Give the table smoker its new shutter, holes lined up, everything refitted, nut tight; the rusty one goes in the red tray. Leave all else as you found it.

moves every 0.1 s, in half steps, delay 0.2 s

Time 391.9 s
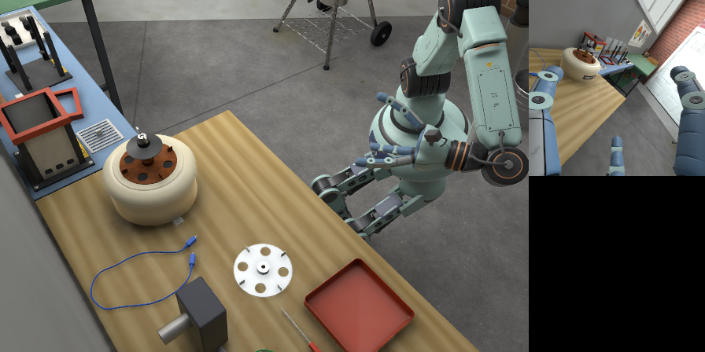C550 R567655412411513543543498590142t500418647i571541647m429541647e614610463

hold
B503501502
B513502508
B525504515
B537507522
B548509528
B556511533
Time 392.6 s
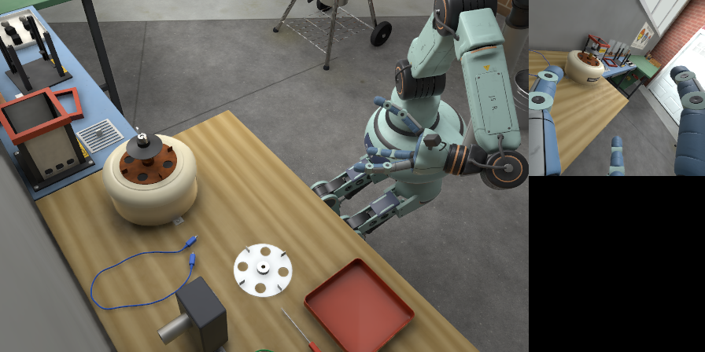C550 R564655407409513540540499592142t500418647i571541647m429541647e611610460

B560512536
B563512539
B562512538
B560512537
B554511533
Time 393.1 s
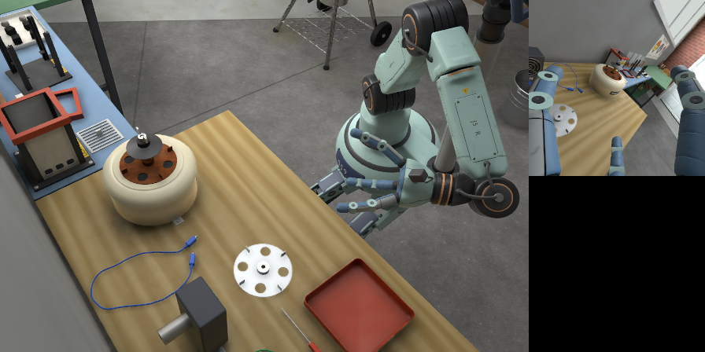C550 R551655382405513528528498596142t500418647i571541647m429541647e591610442

B546509528
B537507523
B525504515
B513502508
hold
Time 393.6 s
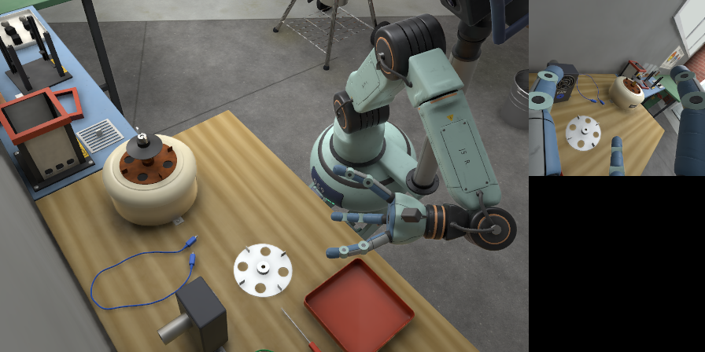C550 R543656361402513517517498598142t500418647i571541647m429541647e576610424

hold
hold
hold
hold
hold
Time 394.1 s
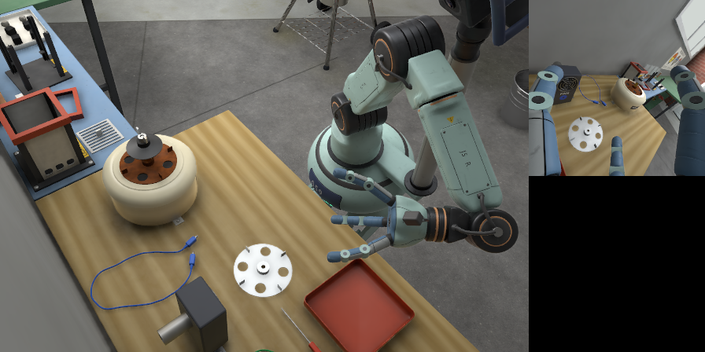C550 R543655360402513517517498599142t500418647i571541647m429541647e574610422

R498500502t500501500i499500500m501500500
R489500506494504499500t500512500i490494500m510494500
R476498515487510496500
R466498523481516496500t500511499i491495499m509495499
R459498529476518494500t500507499i491495499m509495499
R451498530475520495500t500506500i490495500m510495500
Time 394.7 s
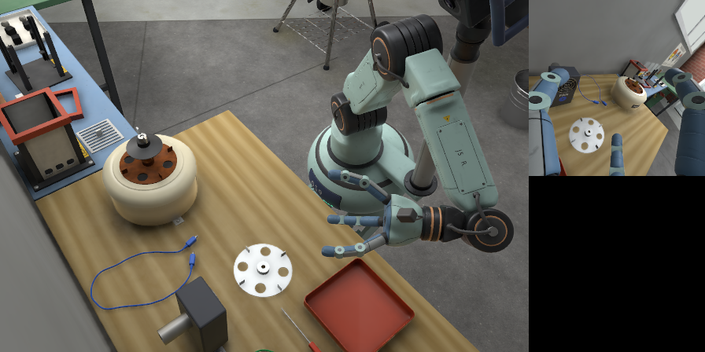C550 R540655361403515519520503598129t500428647i563536647m437536647e573609423

R447496533472522493500t500505500i490494500m510494500
R446496535470522494500t500506500i489494500m511494500
R446496535470524494500t500507500i490494500m510494500
R446498535472524493500t500508500i490494500m510494500
R446498535472522493500t500508500i490494500m510494500
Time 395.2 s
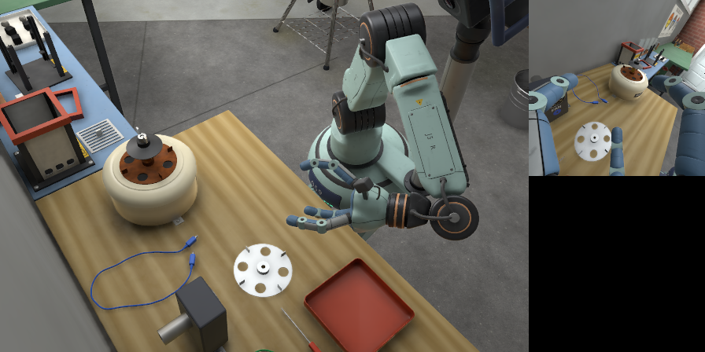C550 R527655370409526532539525589101t500438646i549528647m451528647e566607429

R448496535470522494500t500509500i490494500m510494500
R446496537470524494500t500509500i490494500m510494500
R446496535470522494500t500510500i495497500m505497500
R446496535470522494500t500512500i496497500m504497500
R446496537470522494500t500512500i496498500m504498500
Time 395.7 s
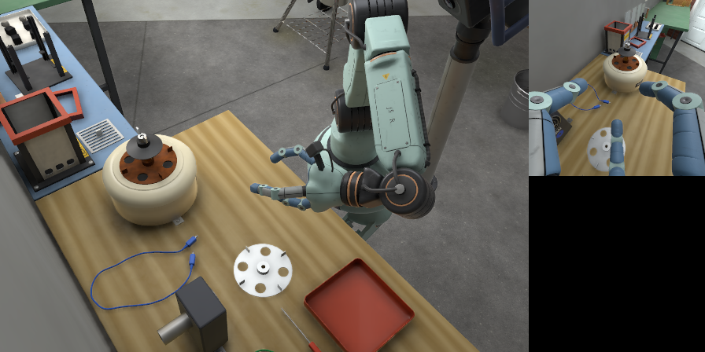C550 R513655380420542542559544568070t500451647i534520647m466520647e560604437

R446496535472522493500t500502500i495497499m505497499
R446496535472522493500t500512496i481489493m519489493
R446496537471522496500t500504499i495497499m505497499
R444496537471524496500t500517495i484491493m516491493
R446496537470524494500t500498502i509505503m491505503
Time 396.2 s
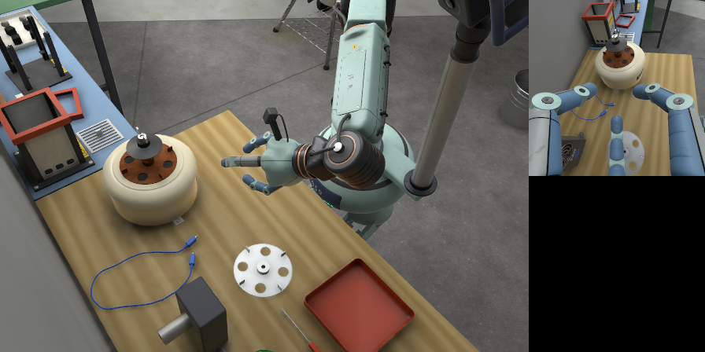C550 R498654390432559544573554541047t500463646i525515645m475515645e557601446

R446498537470522494500
R444496537470522494500t500493503
R446496537472522493500
R446496537473522495500
R447498539471522496500
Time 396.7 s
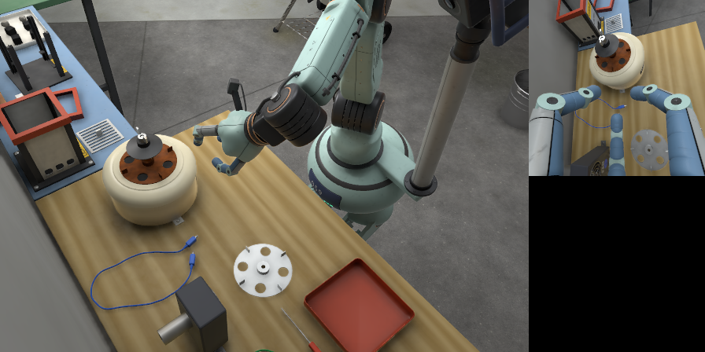C550 R483654400445574539582557507046t500468646i526515646m474515646e556600453

R446496537471522496500
R444496537470524494500
R446498537472522493500
R447498539473522495500
R447498539471522496500
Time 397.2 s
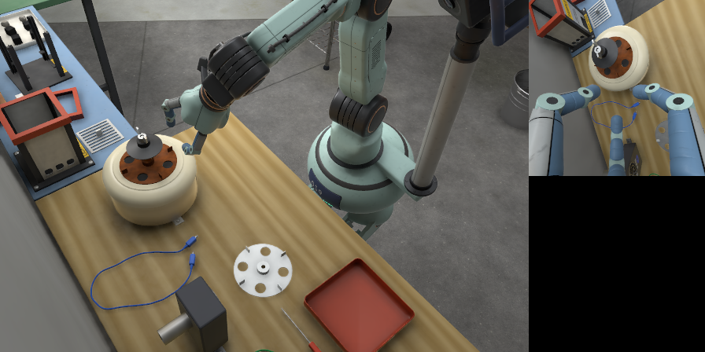C550 R469653410457586527583549474049t500467646i528516646m472516646e556599455

R446498537471522496500
R446498537472522493500
R448500537474524493500
R450504536474524493500
R456510533478526490500
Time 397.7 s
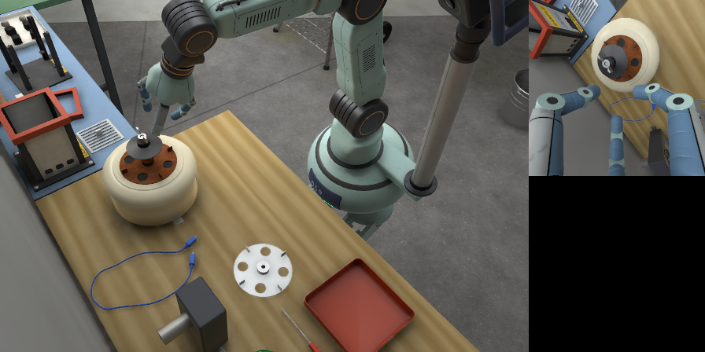C550 R454653420467594510577533446049t500467646i528516646m472516646e551601455

R459516529481528485500
R467524521486528482500
R475530517492528479500
R480534512497528476500
R485536507499526476500
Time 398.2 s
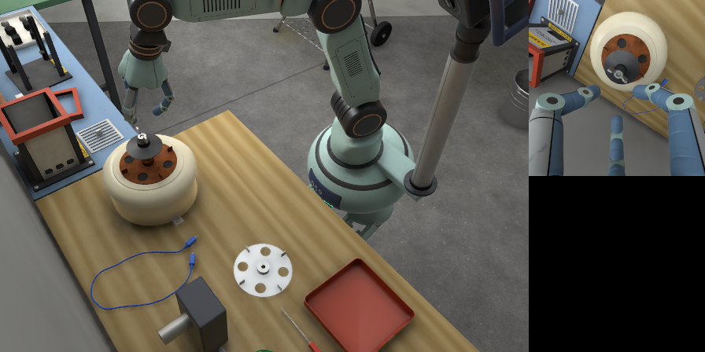C550 R443657428479598499563512423049t500467646i528516646m472516646e539605454

R493532504500520480500
R498522500501514485500
R500510500502508491500
hold
hold
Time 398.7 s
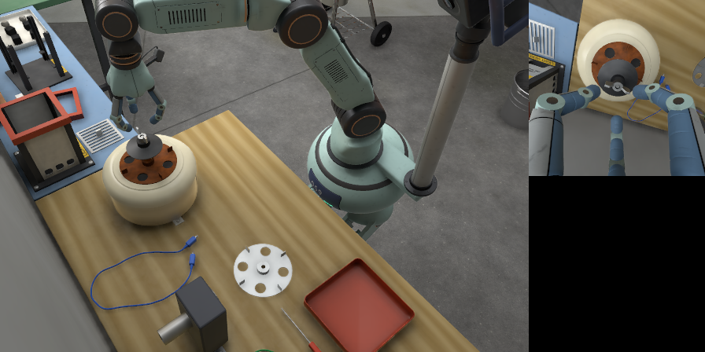C550 R440665430498600500547500412049t500467646i528516646m472516646e525613452

hold
R507506496
R515512493
R520520490
R522528489
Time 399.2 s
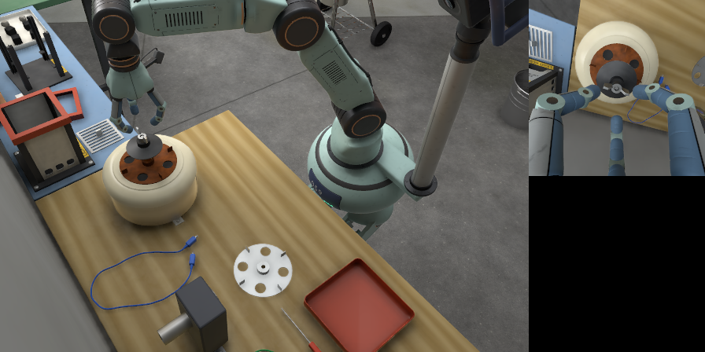C550 R441666429500600500546500411049t500467646i528516646m472516646e524613451

R515534493
R506532497
R500528500
R500522500
R500512500
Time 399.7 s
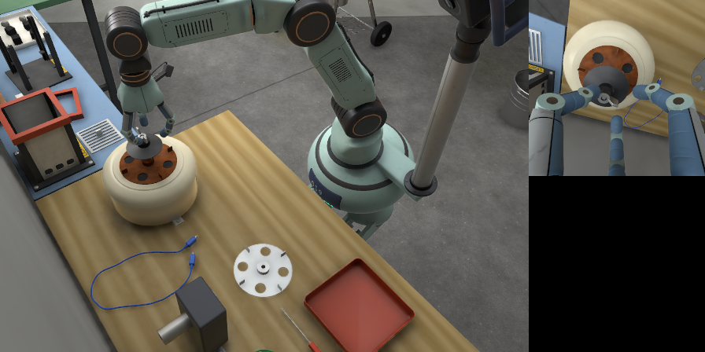C550 R445673427500600500546500411049t500467646i528516646m472516646e528611451

hold
hold
hold
R487500498498502500500
R476500494498506500500
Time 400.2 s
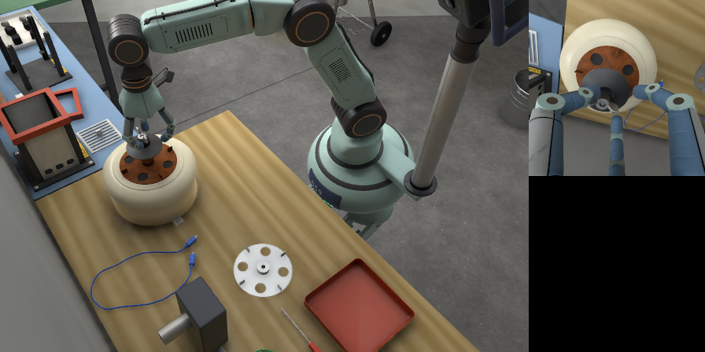C550 R445676427500600500546500411049t500467646i528516646m472516646e528611451

R469502486500508500500
R470502473500508500500
R482500459500510500500
R499500451500512500500
R520500457500512500500t500501500
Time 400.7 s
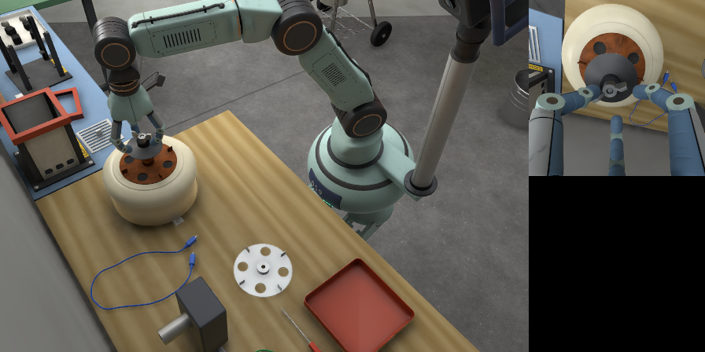C550 R439676423500600500540500408049t500467647i528516646m472516646e522615449

R538498474500510500500
R545500499498510500500t500506499
R548500525500514498500
R525498542500514498500
R495500546500514500500
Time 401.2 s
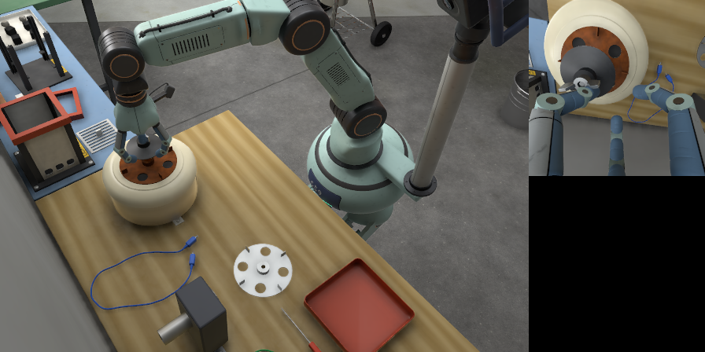C550 R445676418499600500531500405049t500467647i528516646m472516646e526613447

R469502539500514500500t500497501
R453502521500512500500t500495501
R450500496500512500500t500494501
R456500472500512500500t500494501
R477500458500512500500t500495501
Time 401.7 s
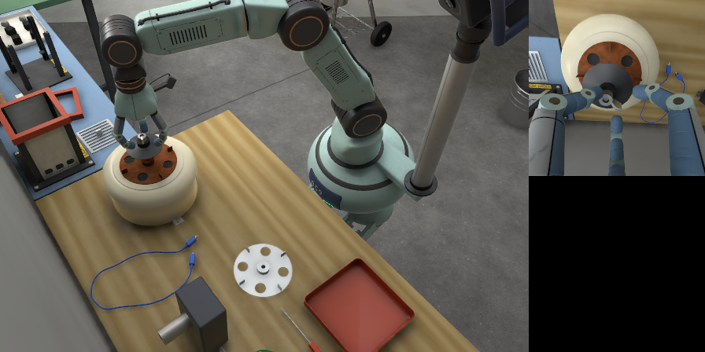C550 R441676426500600500519500402047t500471646i528516646m472516646e525613450

R499500451500512500500
R523500463500510500500t500502500
R540500478498510500500t500506499
R551502502500512498500t500508499
R554502528500516498500t500505499
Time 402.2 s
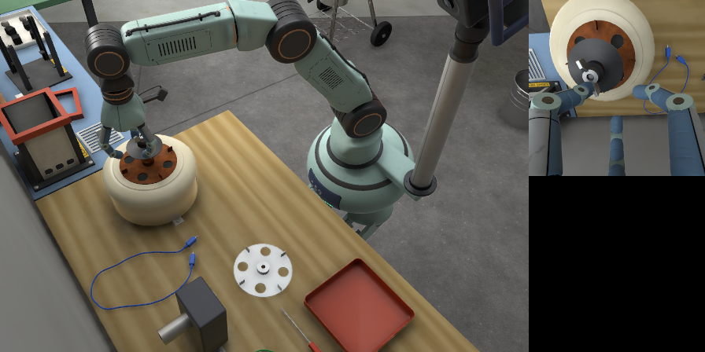C550 R438676417499600500509500400053t500461648i528516646m472516646e520618446

R521498545498516500500
R487500547500514498500
R464502536500514498500t500497501
R452502518500514500500t500495502
R451500491500512500500t500495502
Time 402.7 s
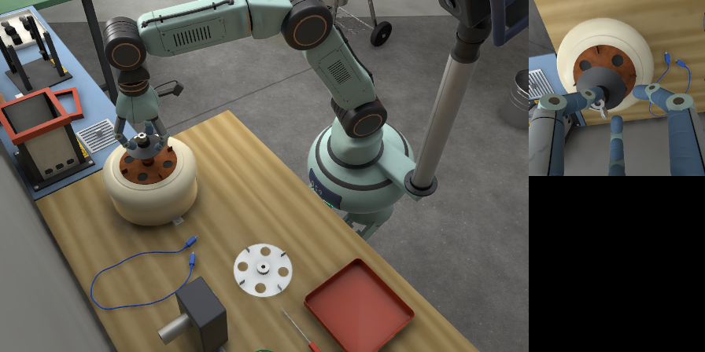C550 R443676425500600500497500400046t500471645i528516646m472516646e527612450

R459500469500512500500t500495502
R481500457500512500500
R505500452500510502500
R528500464500510502500t500504499
R546500483498512498500t500506498
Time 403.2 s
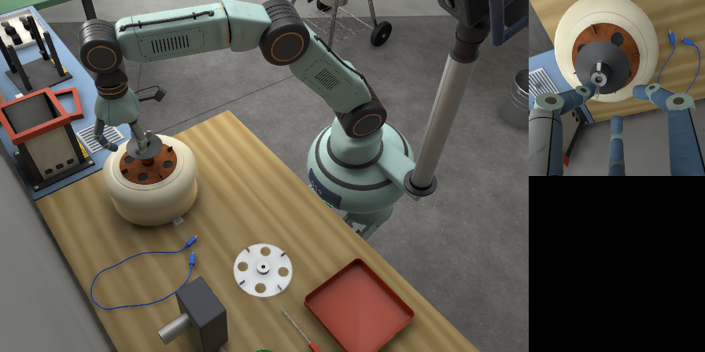C550 R435675420500600500485500401053t500461648i528516646m472516646e517620447

R556500507497514496500
R539498531500514500500t500501499
R507500546500514500500
R483500546500514500500t500497501
R464500534500514500500t500495502
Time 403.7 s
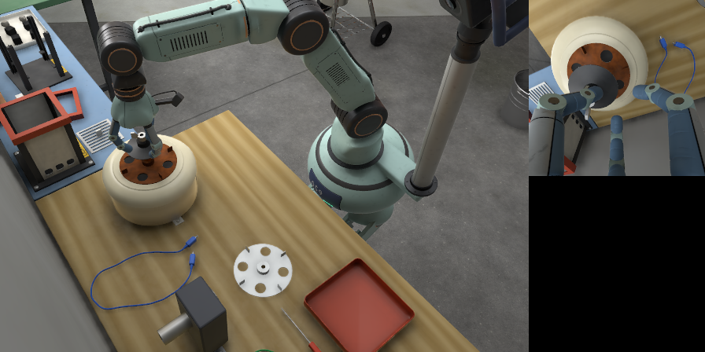C550 R443675421500600500475500403046t500471645i528516646m472516646e525614448

R452500514500512500500t500495502
R451502489500512500500t500495501
R463502467500510500500t500497501
R487500454500510500500
R509500453500512500500t500503500
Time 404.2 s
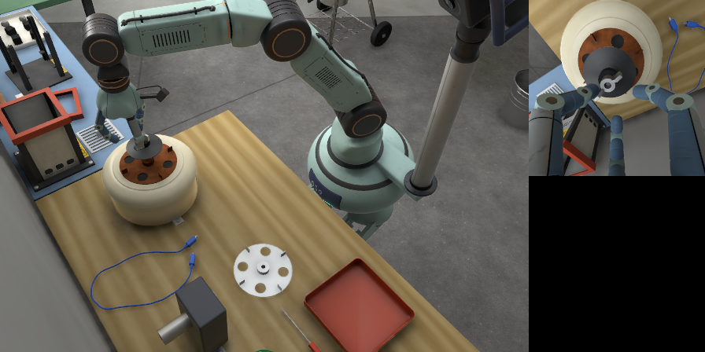C550 R434675424500600500463500407051t500464647i528516646m472516646e518619449

R532500467500512500500t500505499
R554502483498512498500t500506498
R553500510498514500500
R532498537498514500500
R501500549500514500500t500497501
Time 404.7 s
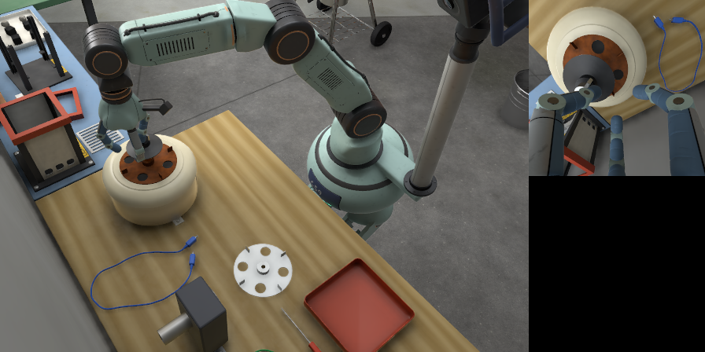C550 R439675417500600500454500411047t500469646i528516646m472516646e519618446

R479500547500514500500t500496502
R461502530500512500500t500495502
R451500510500512500500
R454500483500512500500
R468500463500512500500t500500499
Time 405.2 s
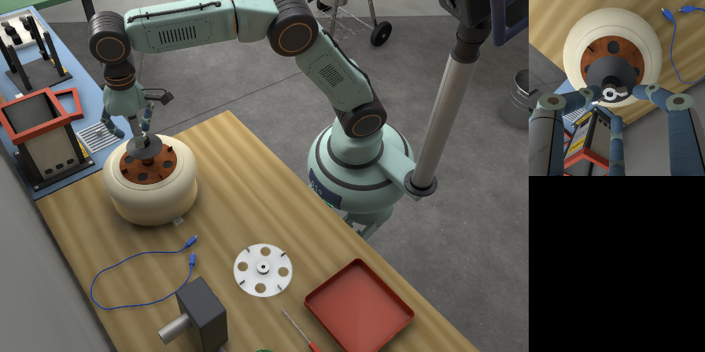C550 R436675427500600500444499417049t500467647i528516646m472516646e521616450

R495500456500512500500t500501499
R519500460500512500500
R536498477500512500500t500501500
R543498500500512500500
R538498525500512500500
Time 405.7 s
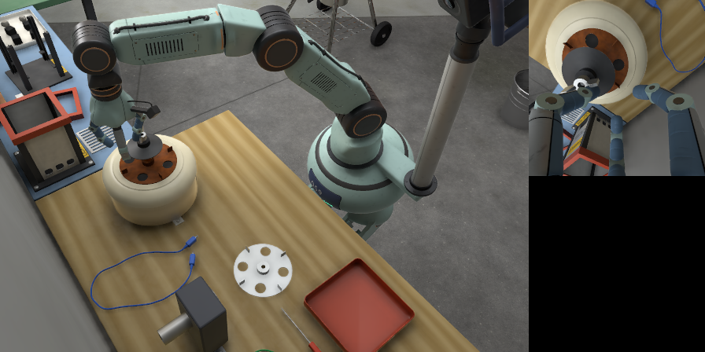C550 R433675418500600500434500424049t500467646i528516646m472516646e514623446

R524500540500510500500
R506500542500510500500
R492500532500508500500
R491500518
R495500507
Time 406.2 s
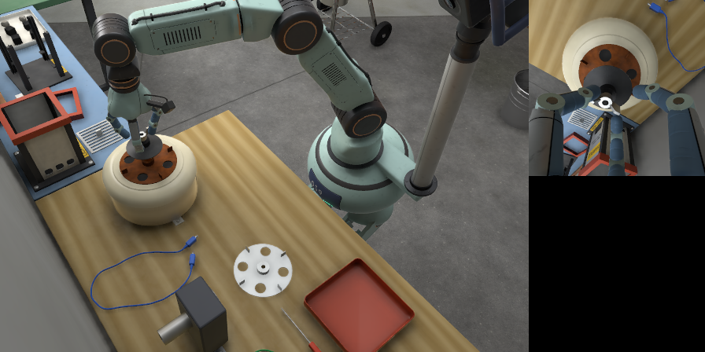C550 R439675426500600500427500432049t500467646i528516646m472516646e523615450

hold
hold
R505504503500506500500t500505500i497498500m503498500
R507508507500512500500
R510510508500514500500t500505500i496498500m504498500
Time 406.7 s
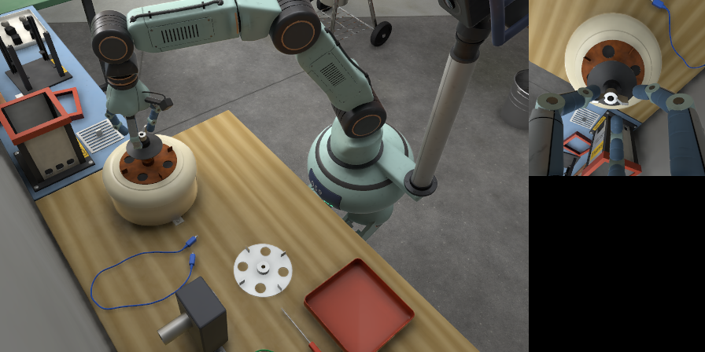C550 R438675427500600500426500433049t500467646i528516646m472516646e522615450

R510510508500512500500t500505500i497498500m504498500
Rt500505500i497498500
R500500502500502500500i497498500m503498500
R500500500t500501500i499500500m501500500
Rt500508497i490494496m510494496
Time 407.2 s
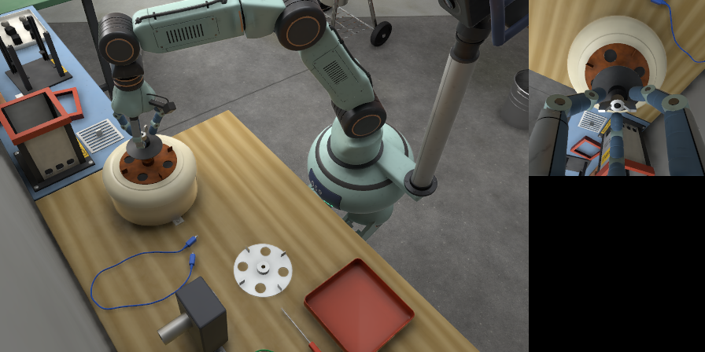C550 R440677429500600500420500440036t500476646i523513646m477513646e524613451

Rt500504500i497498500m503498500
Rt500503501i498499501m502499501
Rt500501501i500500502m500500502
Rt500504501i498499501m502499501
Rt500505500i496498500m504498500
Rt500504500i496498500m504498500
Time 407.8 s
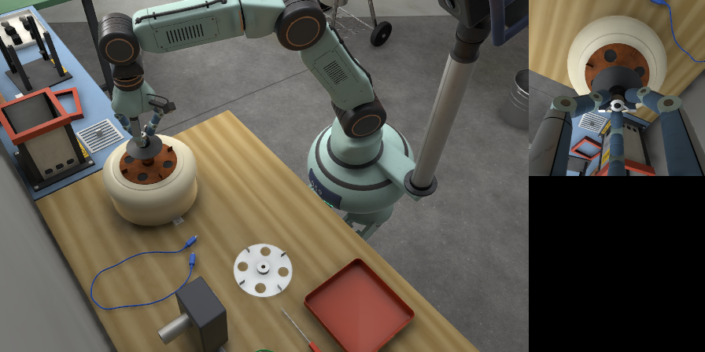C550 R440677429500600500420500440025t500481646i519510646m482511646e524613451

Rt500505500i496498500m504498500
Rt500501500i496498500m502499500
Ri495498500m499500500
Ri497499499
Rt500507497i493496496m508496496
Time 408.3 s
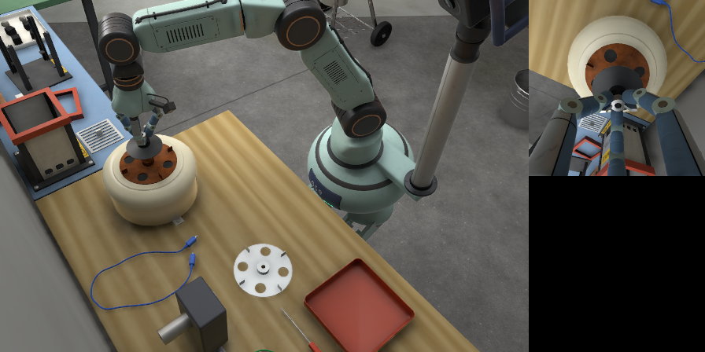C550 R440677429500600500420500440017t500486647i515508647m485509647e524613451

Rt500511495i490494494m513493494
Rt500509496i491495495m511494495
Rt500509496i490494495m511494495
Ri489494494
R500492500
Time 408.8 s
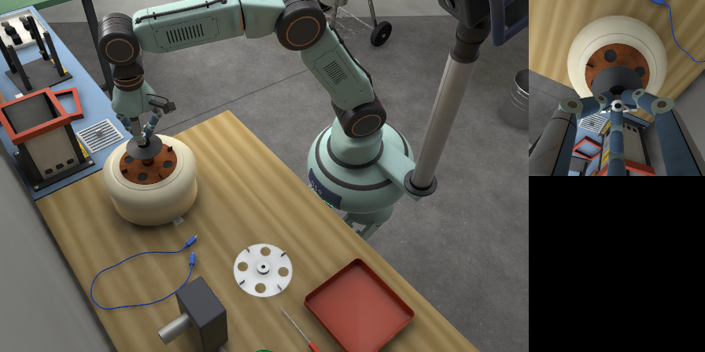C550 R440677429500600500420500440014t500487647i514507647m486508646e524613451

R500484500
R498478500
R500476500
R505468505498498509500
R513460514495498517500
R538466537494496522500
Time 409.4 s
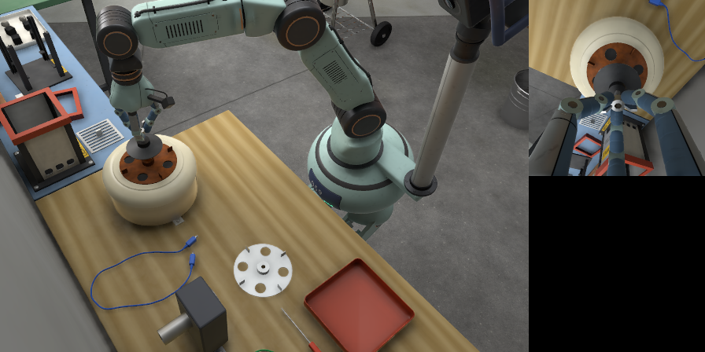C550 R440673429500600500420500440014t500487647i513507647m486508646e524613451

R561480561494494524500
R574494577499492525500t500509496m512494494
R577504583500492522500t500510495i487493493m513493493
R577518581502492520500t500512495i486492492m515492492
R574534577505492515500t500512494i485491491
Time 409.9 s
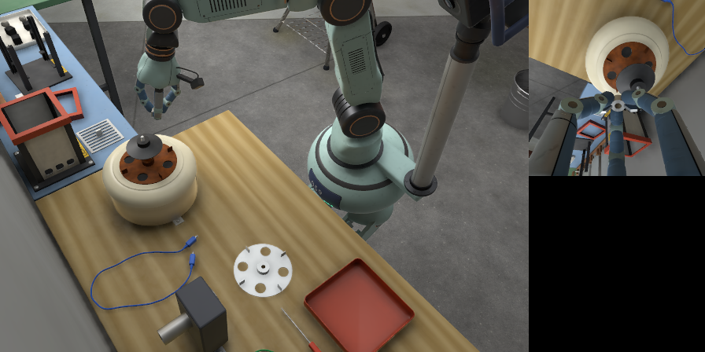C550 R451666441480598495425481437013t500487646i513507647m486508646e549601458

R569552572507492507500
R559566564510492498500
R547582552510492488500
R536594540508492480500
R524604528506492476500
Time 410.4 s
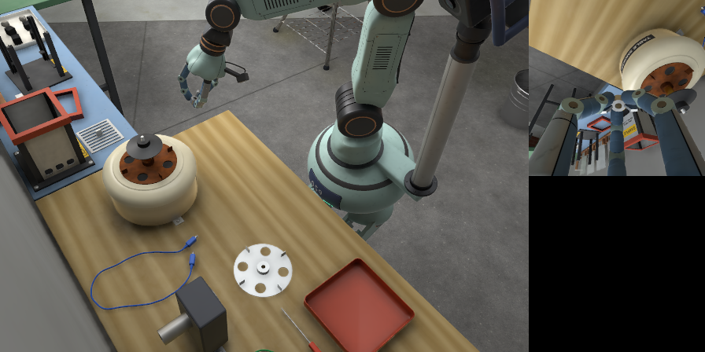C550 R470677461469595497433476430013t500488646i513507647m486508646e573597459

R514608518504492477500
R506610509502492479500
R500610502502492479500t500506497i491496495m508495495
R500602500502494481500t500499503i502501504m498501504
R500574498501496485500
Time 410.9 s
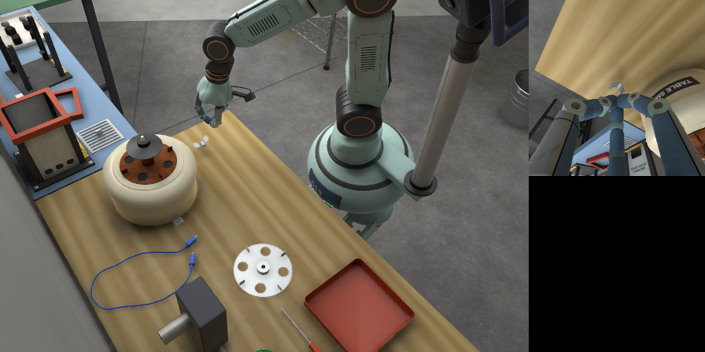C550 R476705469488599499436492424000t500494643i507504643m493504643e557598459

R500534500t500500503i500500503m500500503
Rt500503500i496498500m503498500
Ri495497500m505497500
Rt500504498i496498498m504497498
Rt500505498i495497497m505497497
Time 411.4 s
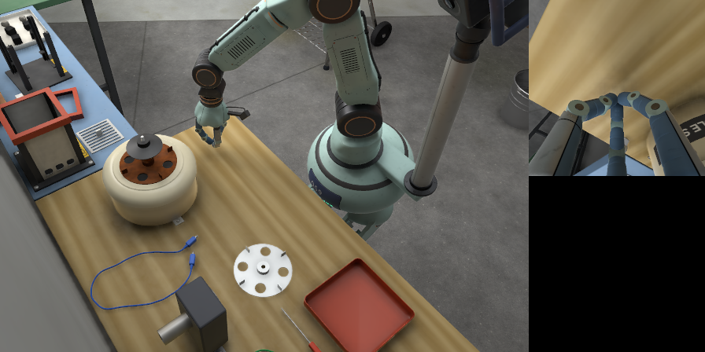C550 R476722469499600500438499422001t500493647i508505647m492505647e542602460

R494500503498502498500t500502498i497498497m502498497
R485500507495504497500t500494499i504502499m496502499
R468498514491510496500t500487500i510506500m490505500
R451496522485516495500t500486500i511506500m489506500
R438494528480518492500
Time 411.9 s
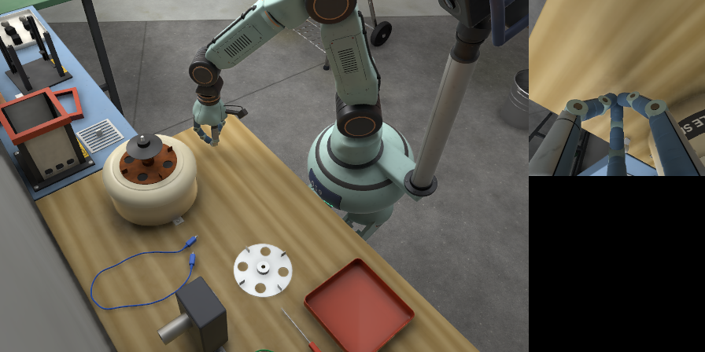C550 R474721470500600497436498423003t500491646i508505646m492505646e541603461

R429494532478520490500t500496500
R426496529478520490500
R429498520480518494500i501501500
R431502510485516495500
R433504499489512496500
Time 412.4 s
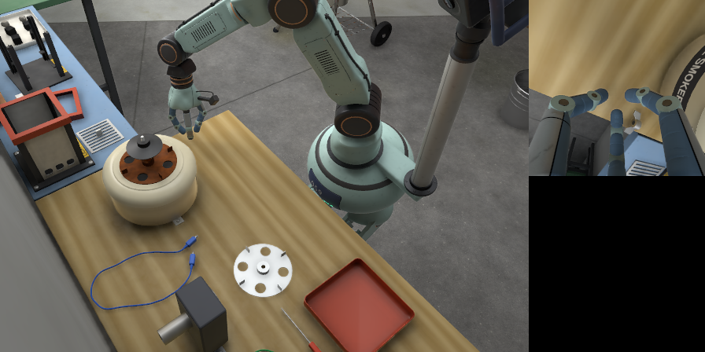C550 R457720476507597478423491437026t500478647i518510647m482510646e524611468

R439504490493508497500
R444506483496504499500
R456506482
R471504485
R484502491
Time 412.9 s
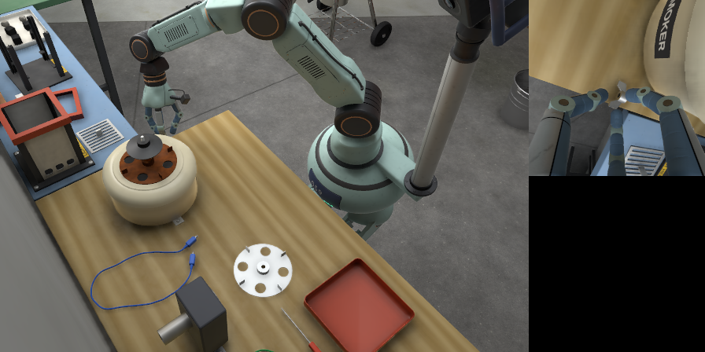C550 R440721474508595470418489444027t500478647i519511647m481511646e510622472

hold
hold
hold
R500506498
R498512498
R499516496
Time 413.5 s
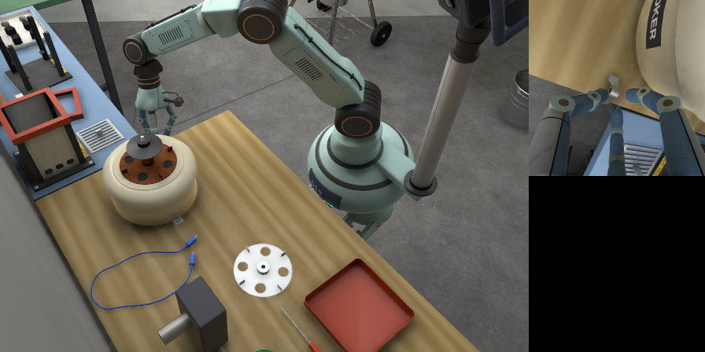C550 R437721473507595470418489444027t500478647i519511647m481511646e508624472

R499518496
R501518494500502500500
R501518494
R501516496
R502514498
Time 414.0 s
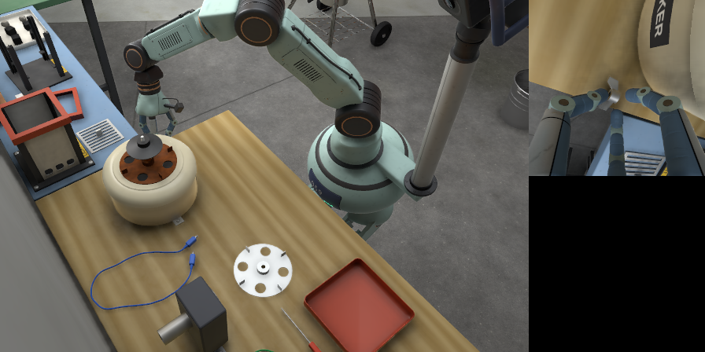C550 R437726471507595470417489445027t500478647i519511647m481511646e506625472

hold
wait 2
Rt500505500i496498500m503498501
R500500498
Rt500505500i496497500m503498501
R500500500t500505500i496497500m504497500
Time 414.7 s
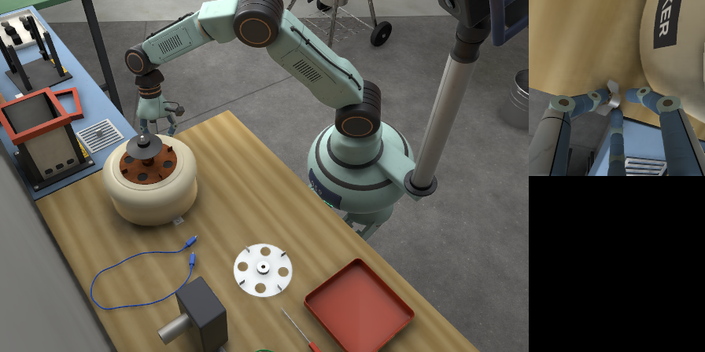C550 R437728471507595470417489445025t500479647i518511647m482510646e506626472

Rt500505500i496497500m505497500
Rt500503500i495498500m505497500
Rt500503498i496498498m504498498
Rt500506496i492496495m507495495
Rt500509495i489494493m511493493
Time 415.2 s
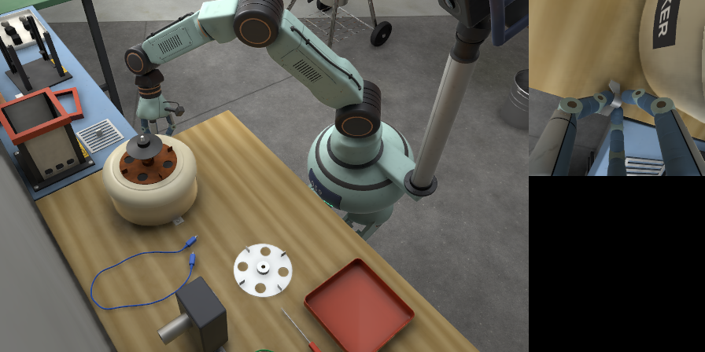C550 R437728471507595470417489445015t500485648i514508648m487508648e506626472

Rm511493493
hold
hold
R504494501
R513486504t500505498i495496498m506494497
